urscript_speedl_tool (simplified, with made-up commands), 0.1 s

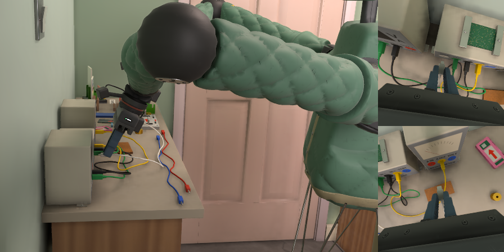R -159 353 1377, -43 90 -6, -14 0 99, 13. L -187 385 1157, -43 90 -8, -17 0 99, 13. Camera 448, 1 26 97, 100 -5 0

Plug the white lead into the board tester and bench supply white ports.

right: speedl(in_tool([0.005, 0.000, 0.029, 0.03, 0.00, -0.04]), a=5)
right: rq_move(254)
left: speedl(in_tool([0.006, -0.002, 0.022, 0.00, 0.00, 0.00]), a=5)
left: rq_move(254)
